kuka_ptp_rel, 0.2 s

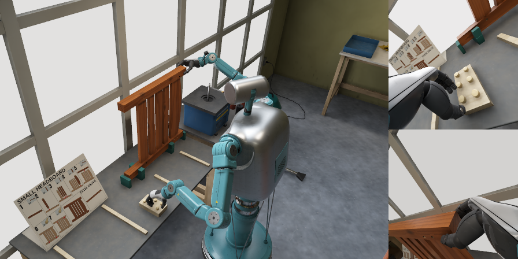R joints 91 50 -49 75 112 -56 43, 642 -216 543, 0 94 -34, 100 0 0, 39, tips 15 18 125, 21 71 125, 4 72 125. L joints -23 42 12 127 20 -60 37, 365 397 71, 1 -1 -100, -97 -25 -1, 44, tips 15 -18 124, 21 -77 125, 4 -76 125. Torso joints 242. Base. Camera -380 1364 1474, 40 -70 -59, -85 -53 6

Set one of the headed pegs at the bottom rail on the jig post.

R: GRIP(23.6)
L: PTP_REL {A1 0.44, A2 -0.12, A3 -0.61, A4 -0.43, A5 -0.37, A6 -0.14, A7 -0.04}
L: GRIP(42.6)
L: SET_thumb({thumb_x -0.2, thumb_y -1.3, thumb_z 0.0})
L: SET_index({index_x 0.0, index_y 1.5, index_z 0.0})
L: SET_middle({middle_x 0.0, middle_y 1.2, middle_z -0.2})
